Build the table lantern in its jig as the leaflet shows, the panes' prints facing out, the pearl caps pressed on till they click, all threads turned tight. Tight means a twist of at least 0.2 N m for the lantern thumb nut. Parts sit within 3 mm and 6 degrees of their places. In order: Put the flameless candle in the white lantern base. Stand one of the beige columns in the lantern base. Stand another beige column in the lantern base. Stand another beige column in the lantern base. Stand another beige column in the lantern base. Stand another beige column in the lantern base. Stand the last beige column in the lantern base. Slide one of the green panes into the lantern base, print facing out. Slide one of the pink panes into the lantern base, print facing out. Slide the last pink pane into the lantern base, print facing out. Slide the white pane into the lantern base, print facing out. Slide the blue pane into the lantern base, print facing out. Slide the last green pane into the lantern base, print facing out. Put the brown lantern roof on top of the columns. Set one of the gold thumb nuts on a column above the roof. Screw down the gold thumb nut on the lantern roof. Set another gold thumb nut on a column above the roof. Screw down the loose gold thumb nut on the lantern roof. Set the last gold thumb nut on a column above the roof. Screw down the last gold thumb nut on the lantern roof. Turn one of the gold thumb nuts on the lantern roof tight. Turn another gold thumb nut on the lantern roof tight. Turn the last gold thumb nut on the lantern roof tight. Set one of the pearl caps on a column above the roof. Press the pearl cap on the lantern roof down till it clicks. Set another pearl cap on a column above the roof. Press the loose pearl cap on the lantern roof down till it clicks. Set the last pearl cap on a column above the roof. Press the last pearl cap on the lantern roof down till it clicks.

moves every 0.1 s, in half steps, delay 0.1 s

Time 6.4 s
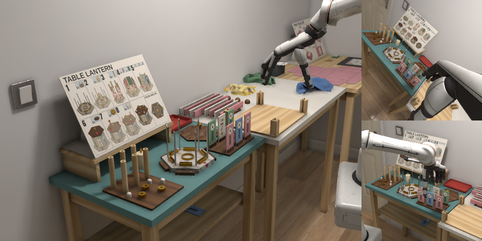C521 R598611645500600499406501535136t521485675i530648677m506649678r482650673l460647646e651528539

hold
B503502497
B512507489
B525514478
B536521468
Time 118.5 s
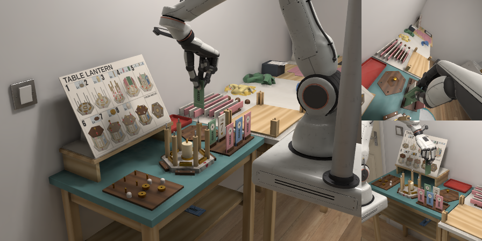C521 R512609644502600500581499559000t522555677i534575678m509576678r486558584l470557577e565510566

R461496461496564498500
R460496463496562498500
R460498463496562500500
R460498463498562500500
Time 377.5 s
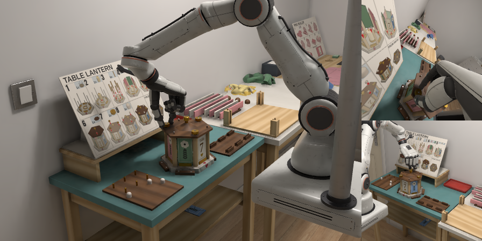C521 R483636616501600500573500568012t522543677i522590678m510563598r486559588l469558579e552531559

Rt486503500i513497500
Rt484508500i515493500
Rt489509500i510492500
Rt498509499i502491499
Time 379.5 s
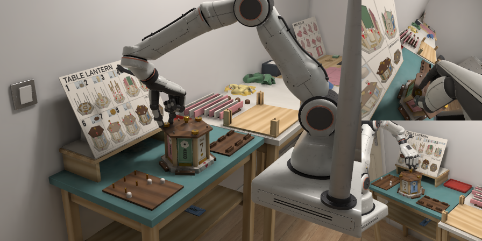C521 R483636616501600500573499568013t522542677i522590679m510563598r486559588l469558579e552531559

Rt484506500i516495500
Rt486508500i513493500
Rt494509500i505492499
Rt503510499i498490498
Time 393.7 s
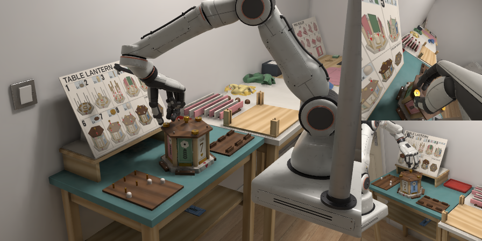C521 R483633615504600503568495573030t521541676i534592678m509592678r486557594l469556585e553530557

hold
R502498500500498500500
hold
R502498500500500500500
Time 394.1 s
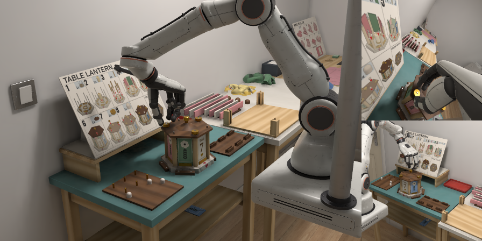C521 R483633615504600504568495573030t521541676i534592678m509592678r486557594l469556585e553530557

hold
hold
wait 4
R504500500
R504504500
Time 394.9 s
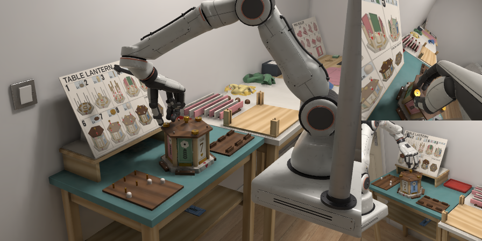C521 R483633615504600504568495573030t521541676i534592678m509592678r486557594l469556585e553530557

R502506500
R502508500
R502510500
R502510502
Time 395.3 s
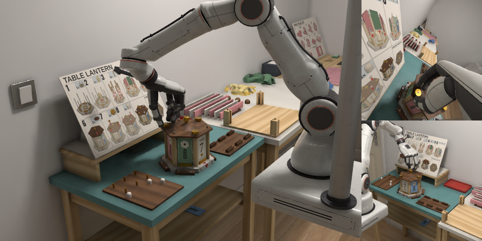C521 R483636615504600504568495573030t521541676i534592678m509592678r486557594l469556585e552530557

R502510502
R502508500
R504506498
R504504500
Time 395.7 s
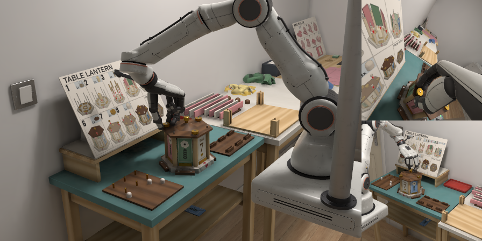C521 R483638615504600504568494573030t521541676i534592678m509592678r486557594l469556585e551531557

R502498500
Ri500499500m500501500
hold
hold
hold
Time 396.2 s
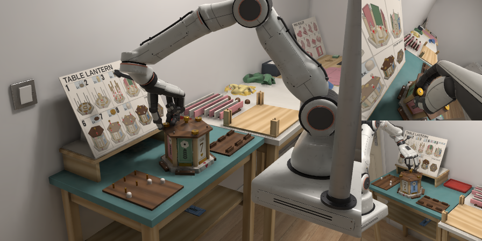C521 R483638615504600504568494573030t521541677i534592678m509593678r486557594l469556585e551531557

hold
R504498500500502500500t500504500i500496500m500496500
Rt500505500i500495500m500495500
R502498500500502500500i500495500m500495500
R502498498500504500500t500504500i500494500m500494500
Rt500504500i500494500m500495500
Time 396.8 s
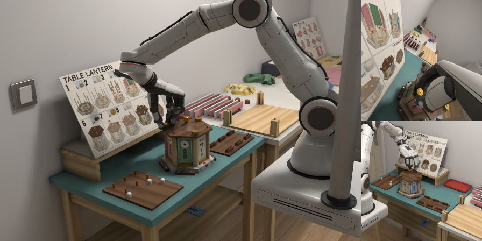C521 R483638615505600504569494572020t521546677i534587678m509588678r486557594l469556585e550532558

R502498500500502502500t500501500i500499500m500499500
R502500500500502502500t501510497i499494498m500495497r500500498l501500498
R502500500500502500500t502521493i498490496m499490495r500500496l501500496
Rt503529489i497485494m499486493r500500496
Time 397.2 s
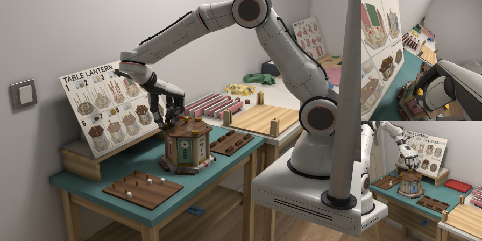C521 R483637615504600504571495571017t521547677i534585679m509586678r486557594l470556584e550532558

Rr500500496l501501496
Rt503529489i497485494m499486494r500500496l501501496
Ri497485495r500500496
R504498500500500500500r500501496l500501497
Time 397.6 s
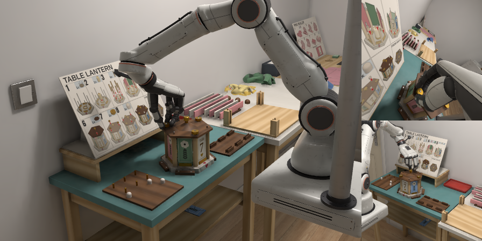C521 R483638615504600503571495570014t521548676i534584678m508584677r486557587l470557578e550532558

Rr500501496l500501497
R502498500500506500500
R502498500500516500500m500488495r499501496l500501497
R502498500500524500500
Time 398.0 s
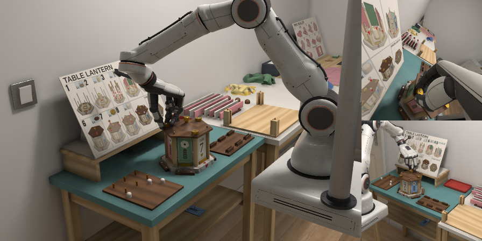C521 R483638615504600503574495567013t521549676i534583678m508583677r486558583l470558575e549533559

R504498500500526500500
R504498500500526500500r500502499l500501499
R504498500498528500500
R504498500498528500500
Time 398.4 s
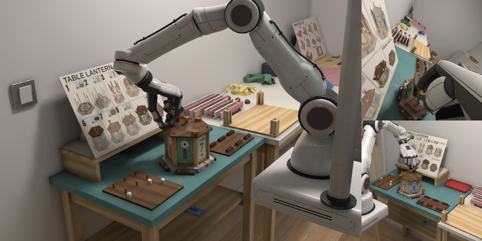C521 R483638616505600503584494554013t519549676i534583678m508584678r486559580l469559573e546536561

R504498498500528500500t508527490r499502499
R504498498500526500500
R504498498498526500500
R504498498498528500500
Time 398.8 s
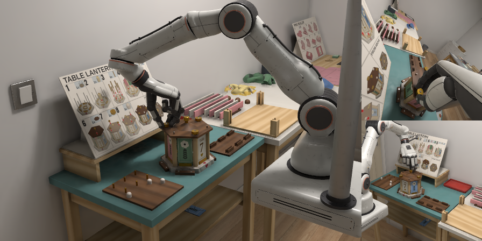C521 R483638616505600502594494533013t518549676i534582678m508584678r485561580l469560572e541541565

R504498498498528500500t510528490m500486494
R504498498500524502500
R504498498500518502500
R504498498498512500500
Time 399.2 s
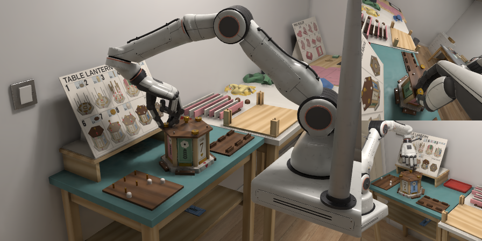C521 R483638616505600501599494516013t517549676i535582678m509584678r485561580l469560572e539544567

R504498498498510500500
R504498498500510500500t512528490i496486495
R504498496500512502500
R504498496500512502500
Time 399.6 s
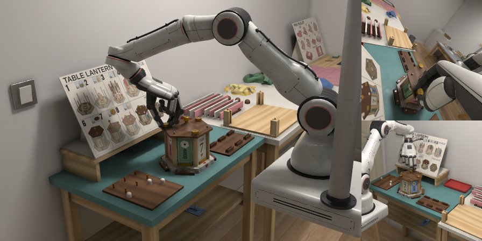C521 R483638616506600501599494509013t517549676i535582678m509585678r485561580l469560572e538545569

R504498496500510500500
R504498496498510500500t514529489m499485493
R504498498498512500500
R504498498500512500500
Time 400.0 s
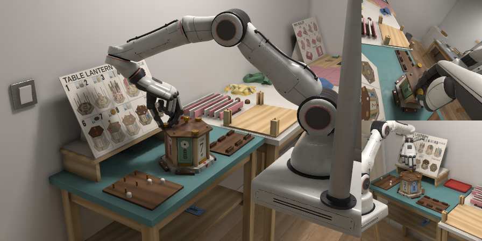C521 R483638616506600500600494504013t517549676i534582678m509584678r485561580l469560572e538546569

R504498498500510500500
R504498498500514502500
R504498498500522502500t515529489
R504498498500524500500
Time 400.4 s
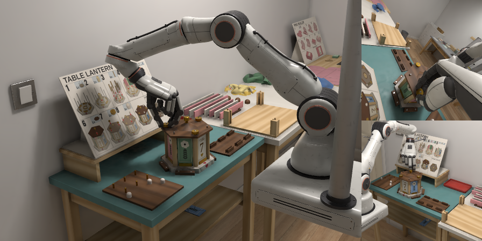C521 R483638616506600500600494496013t518549676i534582678m509585678r485561580l469560572e537548571

R502498498498518500500
R504498496498514500500
R504498496500512502500
R504498498500512502500
